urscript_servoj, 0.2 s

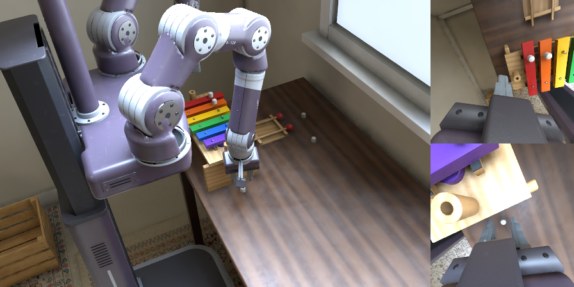R joints -20 46 54 96 -30 -29 -28, 291 -48 779, 8 29 -95, 97 -25 1, 36. L joints 32 41 3 132 0 4 -57, 309 343 932, 0 0 -100, -43 -90 0, 0. Torso joints 788. Base. Camera -45 -948 1743, 22 73 -65, 93 -37 -10
servoj([-0.3443, 0.8114, 0.9342, 1.6713, -0.5202, -0.5138, -0.4918]) # right
rq_move(157) # right
servoj([0.5546, 0.7186, 0.0514, 2.3083, -0.0010, 0.0635, -0.9943]) # left
rq_move(255) # left
set_torso([0.788])
set_base([0.000, 0.000, 0.0000])

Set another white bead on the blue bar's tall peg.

servoj([-0.3447, 0.8636, 0.9380, 1.6229, -0.5133, -0.5202, -0.4989]) # right
set_base([0.000, 0.000, 0.0002])
